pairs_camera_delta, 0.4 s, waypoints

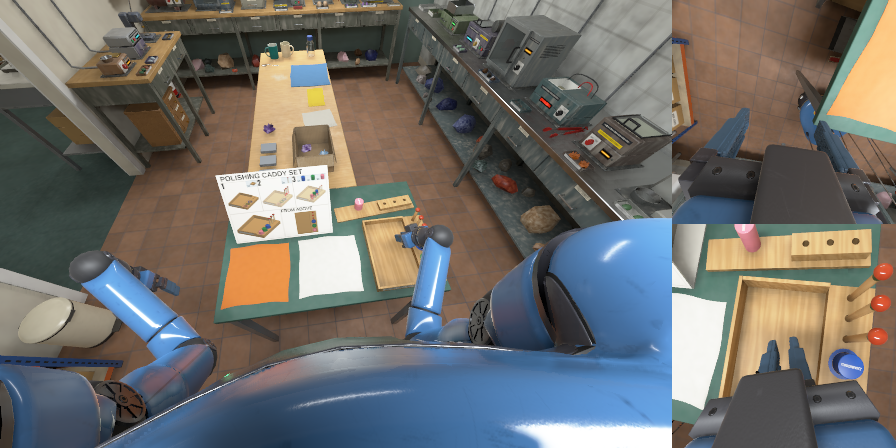R 255 50 880, -23 5 97, 91 -35 23, 17. L -561 221 706, 0 54 84, 98 -17 11, 94. Base. Head -12 57. Camera 869, 0 -54 -84

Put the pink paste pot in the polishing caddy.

R: position x=-62 y=-68 z=+46 rotation rx=+0.6 ry=+4.2 rz=+6.3 grip=+20 | L: position x=+0 y=+0 z=+0 | base forward=+0 left=+0 turn_left=+0.0
